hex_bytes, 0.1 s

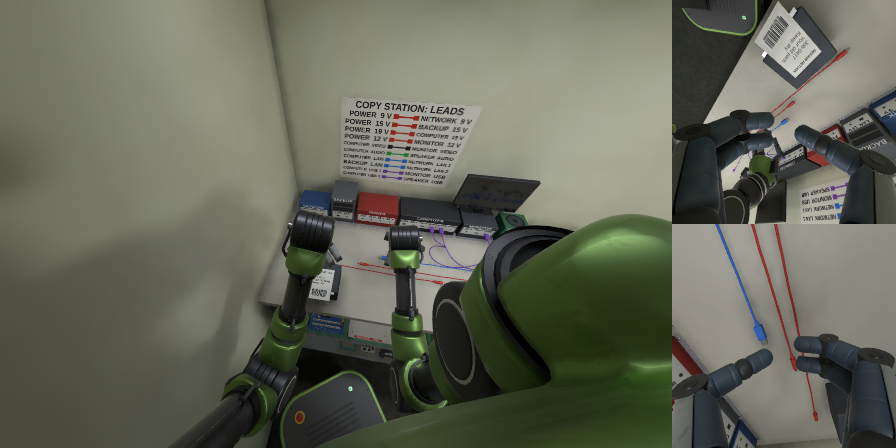R 203 714 436, -2 100 4, -35 3 -94, 21, tips 0 -20 130, 12 18 130, -12 19 131. L -17 556 359, 27 96 13, -44 0 90, 20, tips 0 19 129, 12 -18 130, -12 -18 130. Base. Head -24 50. Camera 1661, 0 77 64, 100 0 0

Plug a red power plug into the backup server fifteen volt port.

800800800800800800D4E8008008008008008008008008008048027FF800800800D7C8008008008008008008008008008007FA88B800800
